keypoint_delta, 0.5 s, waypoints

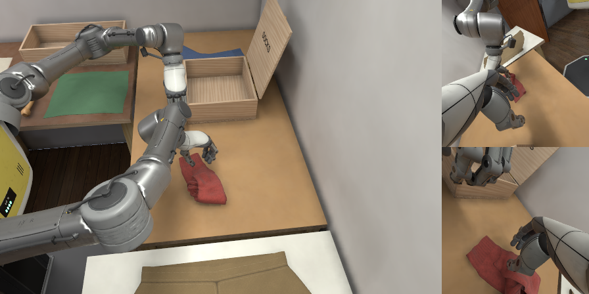R -62 829 656, 9 99 -7, 85 -4 52, 30, tips 15 28 134, 25 74 135, 7 74 135, -11 74 131. L -148 757 815, 0 100 0, -21 0 98, 43, tips 14 -21 134, 25 -81 135, 6 -81 135, -12 -81 131. Base. Camera 1697, 1 76 65, 100 -1 0

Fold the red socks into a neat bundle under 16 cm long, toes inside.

R501543498497501498504500503t500499501m500500500r500501500 L501499498498501505500501496t500500500 B500500500
